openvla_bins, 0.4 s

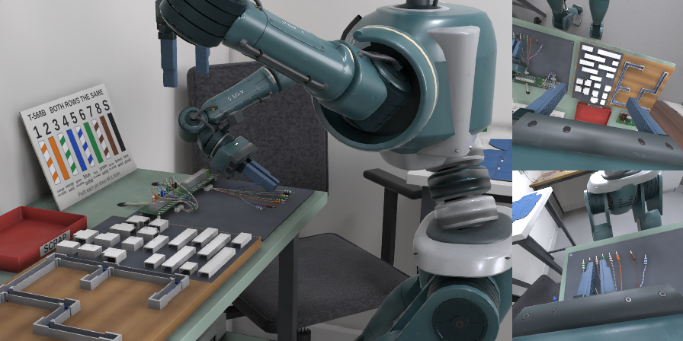R 31 28 1763, 79 60 -15, -37 27 -89, 10. L -110 -156 1353, 0 96 29, -35 27 -90, 110. Base. Camera 1376, 1 -96 -29

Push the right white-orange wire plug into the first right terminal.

139 133 126 126 128 123 20 128 128 128 128 128 128 255 128 128 128
